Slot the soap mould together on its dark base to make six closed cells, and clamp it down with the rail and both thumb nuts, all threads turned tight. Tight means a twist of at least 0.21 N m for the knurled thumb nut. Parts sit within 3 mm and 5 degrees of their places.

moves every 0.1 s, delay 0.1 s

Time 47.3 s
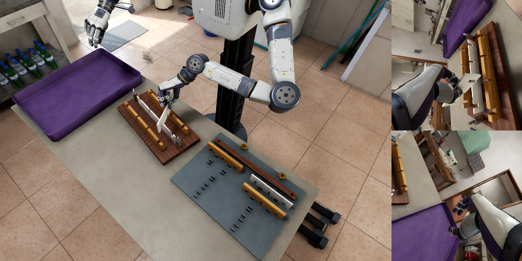C553 R390651488459588476488469406037t515521624i524572625m506573625r490540566l479539560e423594601 L469681422483588456594500465000t515462624i523446625m507446625r490458556l478459552e573647397

L473506528500520500500
L474507527500520500500
L476508525500520500500
L478509522500519501500
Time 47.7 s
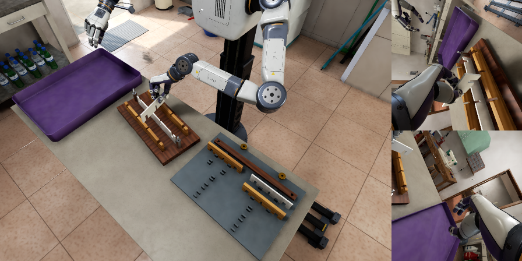C553 R390651488459588476488469406037t515521624i524572625m506573625r490540566l479539560e423594601 L458684433472588462581500441000t515462624i523446625m507446625r490458556l478459552e563647397

L483510517501517501500
L489510512501514500500
L495510505501510500500
L498509503500506500500
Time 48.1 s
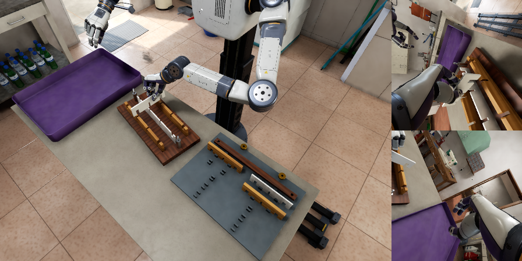C553 R390651488459588476488469406037t515521624i524572625m506573625r490540566l479539560e423594601 L451688440465588469566500425000t515462624i523446625m507446625r490458556l478459552e556645398

hold
L500502500
hold
hold
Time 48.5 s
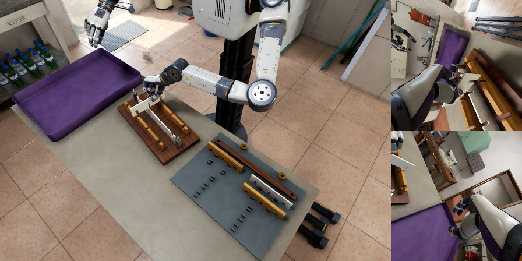C553 R390651488459588476488469406037t515521624i524572625m506573625r490540566l479539560e423594601 L451689440463588470563500422000t515462624i523446625m507446625r490458556l478459552e555645398

hold
L500502500500501501500
L500504500499501503500
L501506499499502504500
L501507499499502504500
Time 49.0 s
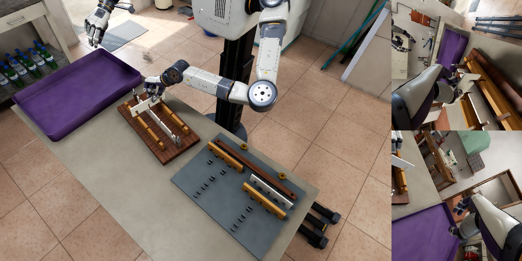C553 R390651488459588476488469406037t515521624i524572625m506573625r490540566l479539560e423594602 L451690440461587470562501422000t515462624i523446625m507446625r490458556l478459552e556646398

L501508499
L500508500
L499507500
L499507500
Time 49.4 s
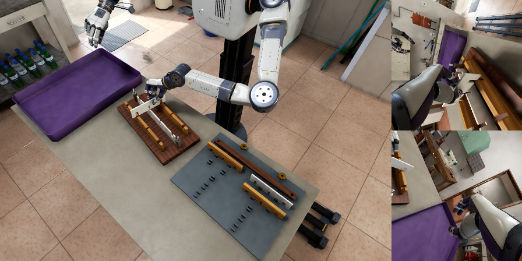C553 R390651488459588476488469406037t515521624i524572625m506573625r490540566l479539560e423594601 L451693440458586470561502421000t515462624i523446625m507446625r490458556l478459552e558647398

L500509500501500499500
L500511500501500498500
L500510500501500498500
L500507500501500499500
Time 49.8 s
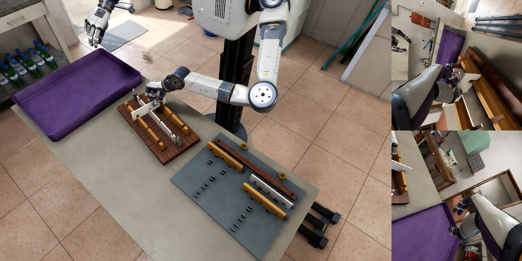C553 R390651488459588476488469406037t515521624i524572625m506573625r490540566l479539560e423594602 L451697440460587471561502421000t515462624i523446625m507446625r490458556l478459552e557648399

L500504500
hold
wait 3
L500500500500500499500
L500502500
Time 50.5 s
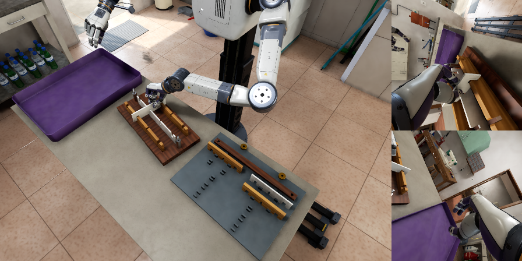C553 R390651488459588476488469406037t515521624i524572625m506573625r490540566l479539560e423594602 L451699440460587472561502421000t515462624i523446625m507446625r490458556l478459552e557649399

L500503500
L500506501
L500509501
L500513500
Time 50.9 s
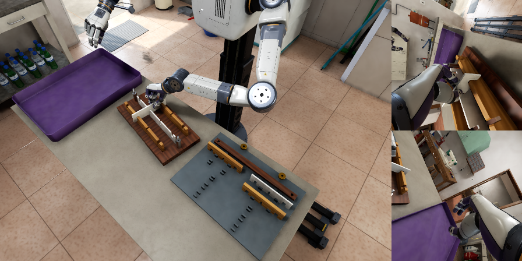C553 R390651488459588476488469406037t515521624i524572625m506573625r490540566l479539560e423594602 L451700440461588472561502421000t515462624i523446625m507446625r490458556l478459552e557649400

L500514499
L500512500
L500508500
L500505500
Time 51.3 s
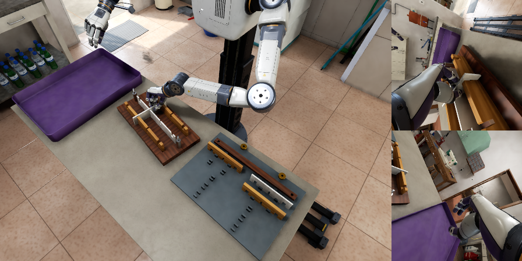C553 R390651488459588476488469406037t515521624i524572625m506573625r490540566l479539560e423594602 L451705440461588472561502421000t515462624i523446625m507446625r490458556l478459552e557651401

hold
hold
L500501500t500494498i500503499m500503499
L500500500t501500500i501500500m500501500
Lt500502500i500498500m500498500
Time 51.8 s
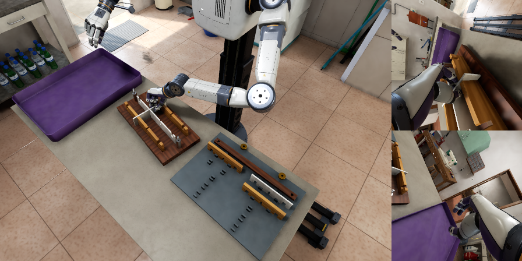C553 R390651488459588476488469406037t515521624i524572625m506573625r490540566l479539560e423594601 L451706440461588472561502421002t514463624i524446626m507446626r490458556l478459552e557651401

L500499499t500504500i500496500m500496500
L500493499t500507500i500490500m500490500r500501502l500500502
L500485499t500507500i500492500l500501504
L503477498500496500500t500503500m500495500r500501506l500501503
L507473494500492499500t500504500i500496500m500496500r500501504l501502504e507493494
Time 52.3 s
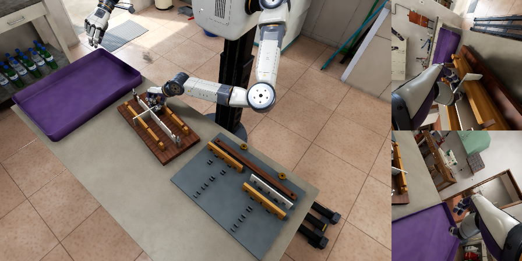C553 R390651488459588476488469406037t515521624i524572625m506573625r490540566l479539560e423594602 L451703440461588472561502421016t514469624i524438625m507438625r490459558l478459553e557650401

L517473484500487499500t501504500i500496500m499496500
L526477474500483500500r500500502l501501504
L536485465500480500500r500500502l500500502
L540490461500479500500r500500502l500500502
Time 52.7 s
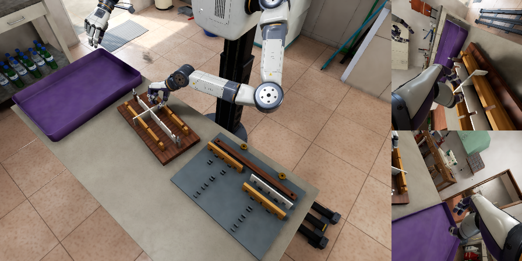C553 R390652488459588476488469406037t515521624i524572625m506573625r490540566l479539560e423594602 L455694436466588467571501429024t515473624i524434625m506433626r490460562l479461557e564648398

L542495459500480500500r500500502
L541499460500481500500r500500502
L542501458500481499500
L542501458500481499500
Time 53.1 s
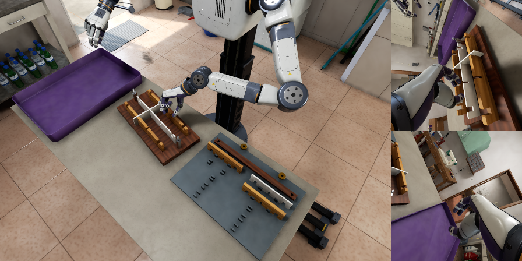C553 R390651488459588476488469406037t515521624i524572625m506573625r490540566l479539560e423594602 L473691418477588459589502454026t515474624i524433625m506432626r490460565l478461560e582646398

L542500458500482499500
L542500459500483500500
L541500458500483500500
L541501458500482500500e534477505
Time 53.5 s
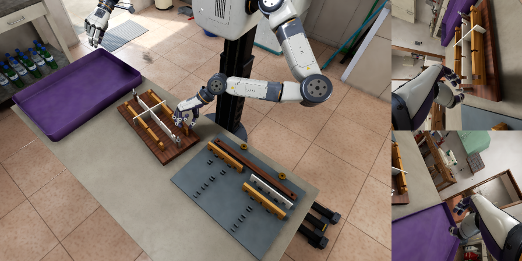C553 R390651488459588476488469406037t515521624i524572625m506573625r490540566l479539560e423594602 L491691401488588455597501477026t515474624i524433625m506432626r490460566l478461560e600640400

L541501458500482499500
L542501459500482499500
L541501459500483499500
L542501458499483500500
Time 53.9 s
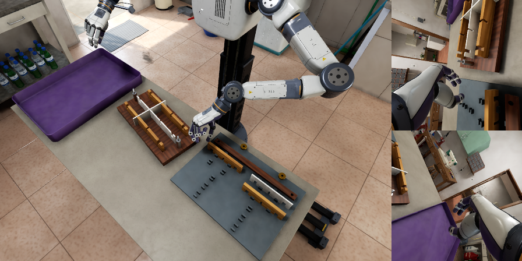C553 R390651488459588476488469406037t515521624i524572625m506573625r490540566l479539560e423594602 L508691384500589454600501502026t515474624i524433625m506432626r490460566l478461560e612631402

L541502458499482500500
L542503458500482500500
L542504457500482499500
L541505458500482499500
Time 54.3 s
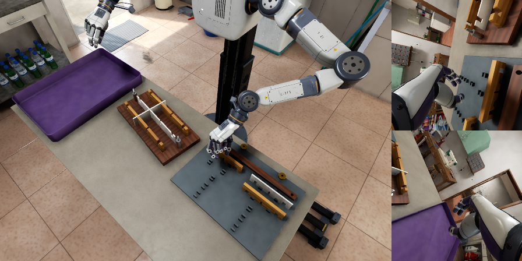C553 R390651488459588476488469406037t515521624i524572625m506573625r490540566l479539560e423594602 L525692368511588455597501526026t515474624i524433625m506432626r490460566l478461560e621623405

L542507457500481499500
L541508458500480500500
L540509459500480500500
L537511462500480500500
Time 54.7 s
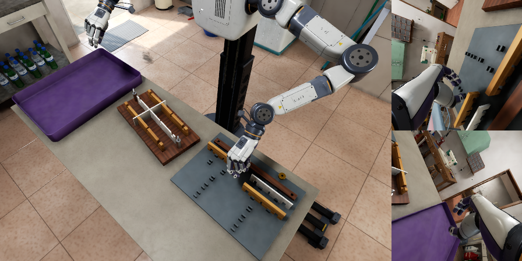C553 R390651488459588476488469406037t515521624i524572625m506573625r490540566l479539560e423594602 L539694353522588459588500547026t515474624i524433625m506432626r490460566l478461560e624619406

L530513469500482500500
L520514478500485499500
L511512488499490499500
L504510495499494500500
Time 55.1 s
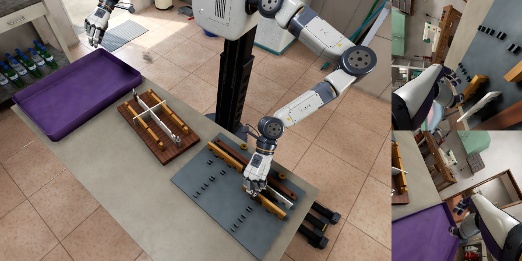C553 R390651488459588476488469406037t515521624i524572625m506573625r490540566l479539560e423594601 L553699339531589466573500568026t515474624i524433625m506432626r490460566l478461560e623621406

Le497502498
hold
hold
hold
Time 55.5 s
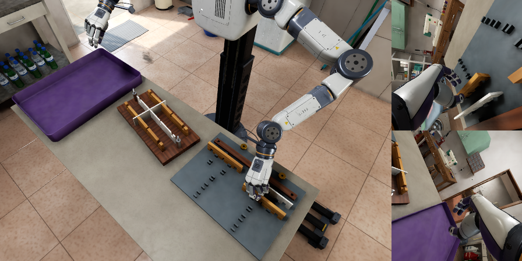C553 R390652488459588476488469406037t515521624i524572625m506573625r490540566l479539560e423595602 L555702337534589468568500574026t515474624i524433625m506432626r490460566l478461560e622623406

hold
L500504500
L499509500
L499517500
L499522499t500496500i500505500m500506500
